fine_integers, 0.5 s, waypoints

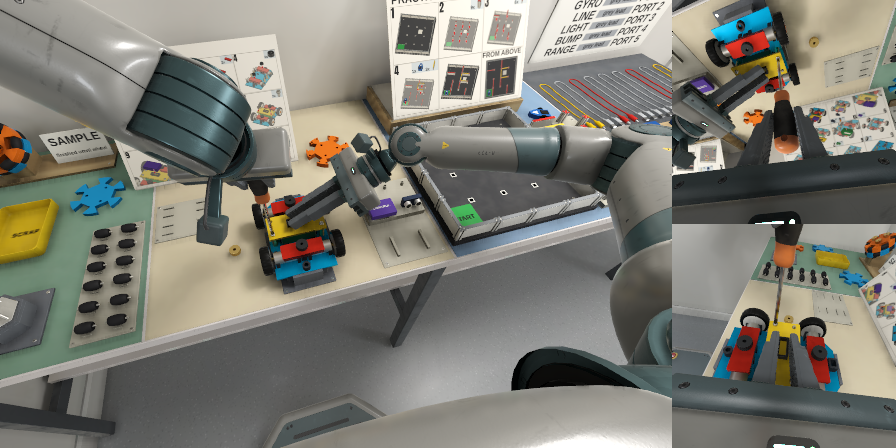R 521 -48 88, -1 87 -50, 100 1 0, 15. L 501 3 228, 56 -10 -82, 17 99 0, 32. Base. Camera 125 -21 587, 58 -16 -80, -27 -96 0
52149,-4819,8798,-15759,-15902,-9127,1549,50114,273,22842,2118,25308,-681,3188,0,0,0

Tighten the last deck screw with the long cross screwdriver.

52157,-4915,8719,-15759,-15908,-9108,0,50035,279,22466,3779,25211,-1122,28,64,-7,2
